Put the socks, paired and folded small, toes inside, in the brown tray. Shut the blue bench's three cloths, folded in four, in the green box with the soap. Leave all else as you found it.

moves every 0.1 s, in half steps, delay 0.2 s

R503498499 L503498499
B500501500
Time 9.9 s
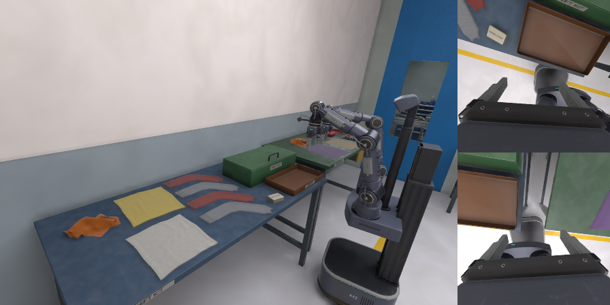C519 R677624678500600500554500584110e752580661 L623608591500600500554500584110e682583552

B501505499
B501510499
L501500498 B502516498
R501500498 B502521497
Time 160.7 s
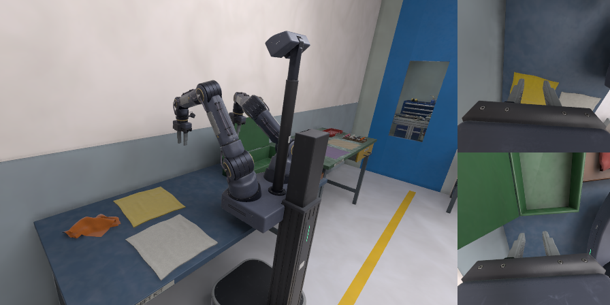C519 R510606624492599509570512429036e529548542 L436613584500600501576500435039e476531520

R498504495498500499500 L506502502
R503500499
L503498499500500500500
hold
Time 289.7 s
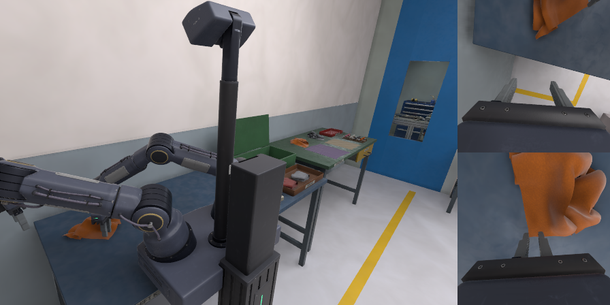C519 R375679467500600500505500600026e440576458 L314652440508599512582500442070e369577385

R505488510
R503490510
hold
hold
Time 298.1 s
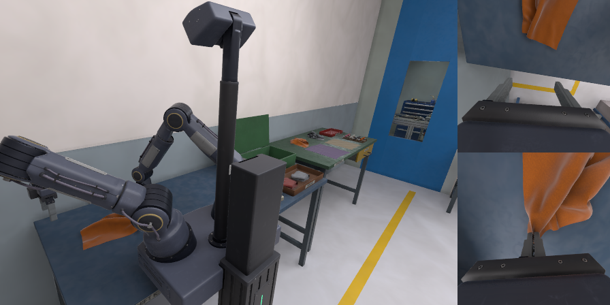C519 R410675488500600500436500577002e452551477 L335645447500600500577500436091e377561385

L512508502500502500493
L520520505500506500486
L527530507500508500500
L531534509499508502479
L537538511499508502500e492514499
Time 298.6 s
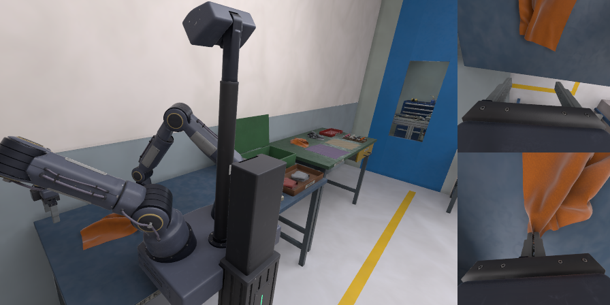C519 R410675488500600500436500577002e452551477 L337648447501600500575500434090e376562385

L538540511500510500493
L540544512500510500500
L542546513500510500493
L544546513500512500500
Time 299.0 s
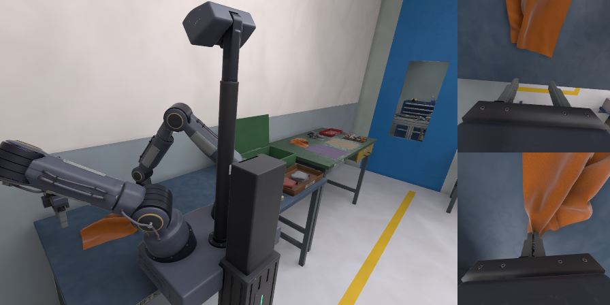C519 R410674488500600500436500577002e452551477 L344656449500600500570500429063e375564385

L542546513500512500494
L540542512500510500500
L538540511502508501493
L535538510502508501500
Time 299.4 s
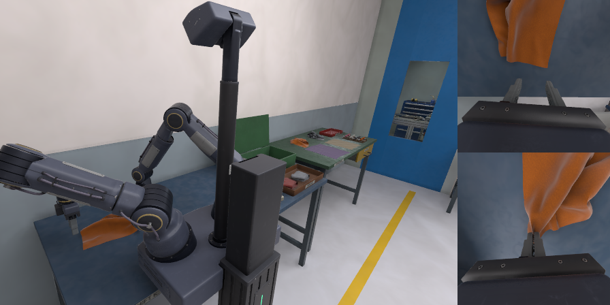C519 R410675488500600500436500577002e452551477 L352666452500600499565499424050e373567387

L531532509500508500493e488522509
L525524507500508500500e489520507
L520518505e492514506
L512510502500502500500
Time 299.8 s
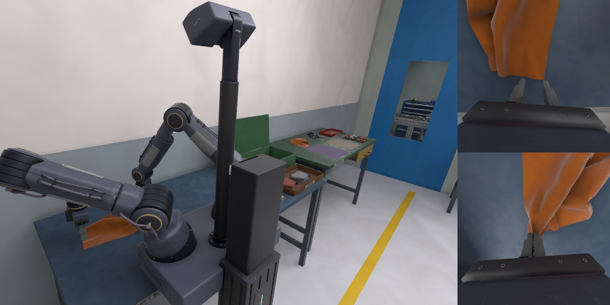C519 R410675488500600500436500577002e452551477 L358673454500600500561500420036e371571390

hold
hold
hold
L504510501
L504524501
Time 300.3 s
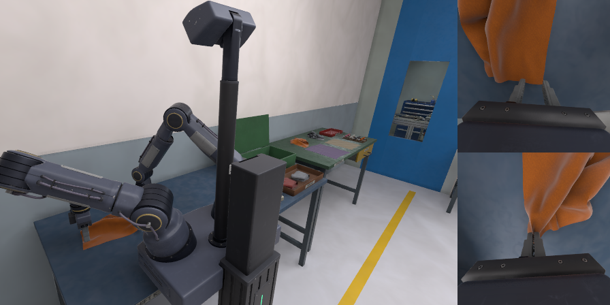C519 R410675488500600500436500577002e452551477 L361676454500600500559500419036e369573391

L506530502
L506530500
L504522499
L503516499
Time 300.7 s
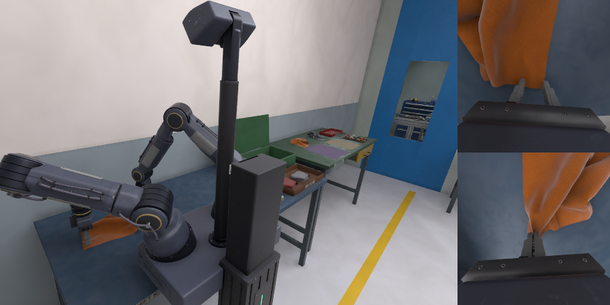C519 R410675488500600500436500577002e452551477 L361681455500600500559500419036e368575392

L502512501
L502512501
hold
L503506499500500500496
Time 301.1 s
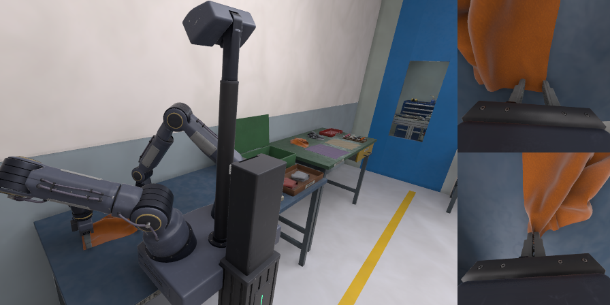C519 R410674488500600500436500577002e452550477 L361684455500600500559500419036e367578393

hold
hold
hold
hold
hold
